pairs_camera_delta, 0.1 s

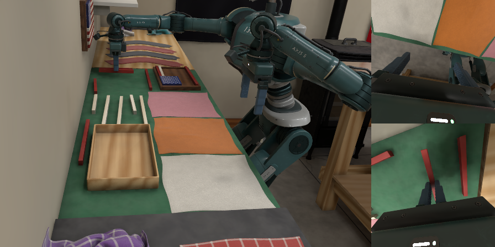R -313 -252 1621, -7 90 42, -13 -43 89, 11. L 183 -62 1008, -8 90 43, -16 -44 88, 110. Base. Camera 535, 8 -90 -43

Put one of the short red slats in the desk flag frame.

R: position x=+8 y=-18 z=-7 rotation rx=-0.2 ry=+2.5 rz=+1.2 grip=-3 | L: position x=+0 y=+0 z=+0
